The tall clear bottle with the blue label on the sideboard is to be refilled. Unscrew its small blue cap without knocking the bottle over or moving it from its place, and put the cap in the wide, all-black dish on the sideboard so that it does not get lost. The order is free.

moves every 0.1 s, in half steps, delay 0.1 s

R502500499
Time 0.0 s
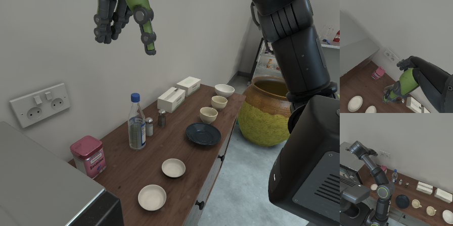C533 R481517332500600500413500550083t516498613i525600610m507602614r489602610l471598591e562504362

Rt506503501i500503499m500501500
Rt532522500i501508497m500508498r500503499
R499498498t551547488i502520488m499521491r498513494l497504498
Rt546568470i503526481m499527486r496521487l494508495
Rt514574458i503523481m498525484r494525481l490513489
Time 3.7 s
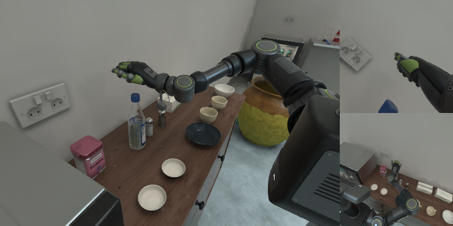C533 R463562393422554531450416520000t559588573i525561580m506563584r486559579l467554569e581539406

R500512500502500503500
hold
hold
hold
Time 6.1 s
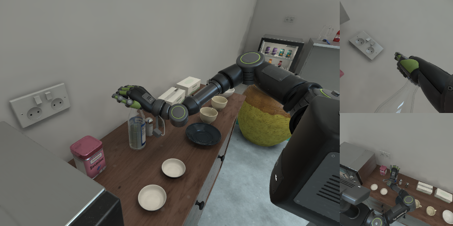C533 R461582390420550531453414518000t557589573i525560577m506561581r486558576l467554568e572548405

R492542502t497501500i500499498m500499498r500499498l500500499
R493544504i500499498m500499498r500499498l500500499
Ri500499498m500499498r500499498
Ri500499498m500499498r500499498l500500499
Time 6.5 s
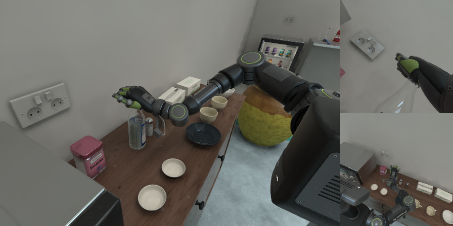C533 R461582390420552531451414517000t554590572i525558575m506559578r486557574l467553567e572548405

Ri500499498m500499498r500499498
Ri500499498m500499498
Ri500499498m500499498r500499498l500500499
R492542502500496507500i500499498m500499498
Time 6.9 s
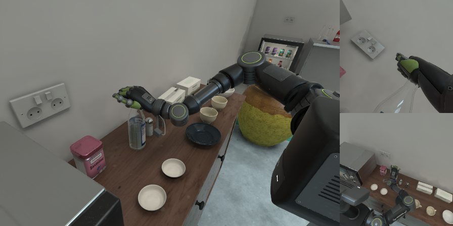C533 R461582390421552531451415517000t553590572i525557572m505558576r486556572l467553566e572547405

R492544498500488507500i500499498m500499498
R494546497497480506500i500499498m500499498r500499498
R493546495497478506500i500499498m500499498l500500499
R494546497497482506500i500499498m500499498
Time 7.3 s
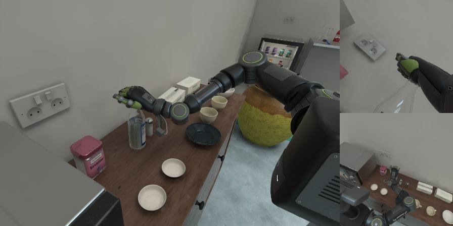C533 R461582389419552526450415513000t553590572i525556570m506557573r486555572l467553565e574547405

Ri500499498m500499498
Rm500499498
Ri500500498m500499498l500500499
Ri500500498m500499498
